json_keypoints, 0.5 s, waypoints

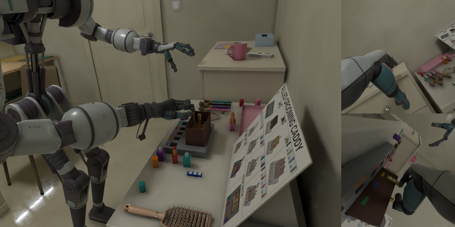R 663 20 127, 100 -1 -1, 1 100 1, 12, tips 24 36 133, 26 81 136, 9 55 92. L 490 498 206, 67 -6 -74, -74 7 -67, 119, tips 22 14 152, 30 -130 154, 6 -130 154. Base. Camera 864 -794 528, -31 84 -44, 95 31 -7
{"right": {"points": [542.5, 21.3, 127.6, 662.4, 4.6, 126.7, 662.7, 36.3, 127.0], "thumb": [24.2, 35.9, 132.7], "index": [25.7, 81.3, 135.7], "middle": [8.8, 54.6, 92.3]}, "left": {"points": [410.1, 505.1, 294.7, 439.0, 502.9, 159.1, 541.6, 493.2, 252.4], "thumb": [21.5, 13.6, 151.9], "index": [29.9, -129.7, 153.6], "middle": [5.8, -130.2, 154.5]}, "base": [0.0, 0.0, 0.000]}

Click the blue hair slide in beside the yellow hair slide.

{"right": {"points": [505.3, 21.5, 140.6, 625.2, 4.6, 140.4, 625.4, 36.3, 140.4], "thumb": [24.3, 35.9, 132.7], "index": [26.0, 80.6, 134.9], "middle": [8.8, 54.5, 91.9]}, "left": {"points": [411.4, 505.4, 295.7, 439.8, 503.0, 160.0, 542.7, 493.2, 252.8]}, "base": [-0.1, -0.2, 0.000]}
